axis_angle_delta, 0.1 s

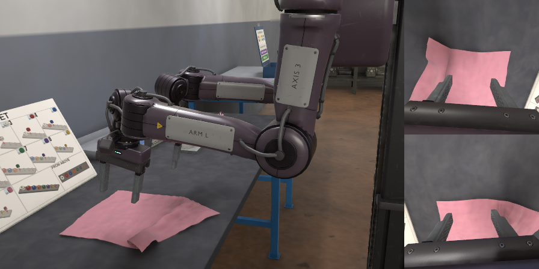R 490 -43 912, 21 0 -98, -98 0 -21, 72. L 490 171 911, 21 0 -98, 98 0 21, 72. Base. Camera 16 882 1280, 34 -90 -28, -94 -34 -3

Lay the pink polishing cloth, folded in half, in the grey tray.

right position: 0.0 -0.1 0.0; rotation: 1.00 0.01 0.05 0.1
left position: 0.0 -0.1 0.1; rotation: 0.99 -0.06 0.13 0.1
base: -1.5 2.7 0.3
